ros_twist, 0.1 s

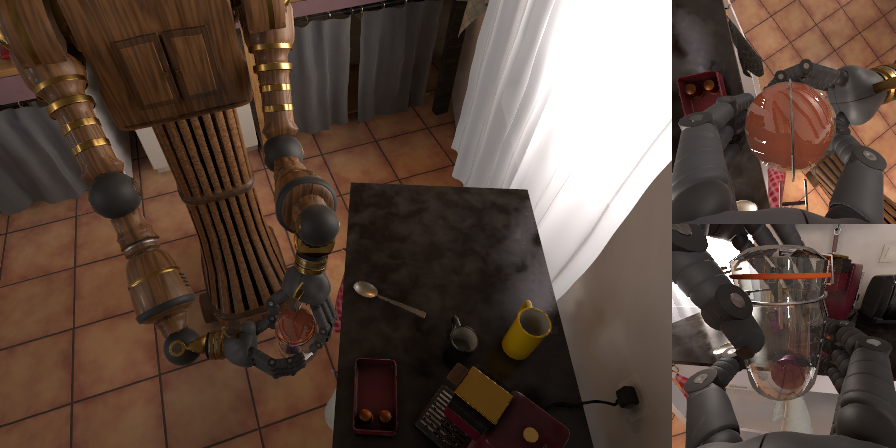R 686 98 999, 28 96 -1, 96 -28 6, 74, tips 0 -49 145, 23 45 146, 0 43 146, -23 41 146. L 687 104 1043, 38 -34 -86, -64 -77 1, 83, tips 0 54 145, 23 -42 146, 0 -47 147, -23 -42 147. Camera 1067 69 1870, -58 18 -79, 32 95 -2

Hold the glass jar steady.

right_twist: {linear: {x: 0.000, y: 0.000, z: 0.000}, angular: {x: 0.00, y: 0.00, z: 0.00}}
right_gripper: {position: 0.059}
right_thumb: {thumb_x: 0.000, thumb_y: 0.000, thumb_z: 0.000}
right_index: {index_x: 0.000, index_y: 0.000, index_z: 0.000}
right_middle: {middle_x: 0.000, middle_y: 0.000, middle_z: 0.000}
right_ring: {ring_x: 0.000, ring_y: 0.000, ring_z: 0.000}
left_twist: {linear: {x: 0.000, y: 0.000, z: 0.000}, angular: {x: 0.00, y: 0.00, z: 0.00}}
left_gripper: {position: 0.110}
left_thumb: {thumb_x: 0.000, thumb_y: 0.056, thumb_z: -0.005}
left_index: {index_x: 0.000, index_y: -0.045, index_z: -0.001}
left_middle: {middle_x: 0.000, middle_y: -0.040, middle_z: -0.001}
left_ring: {ring_x: 0.000, ring_y: -0.044, ring_z: -0.001}
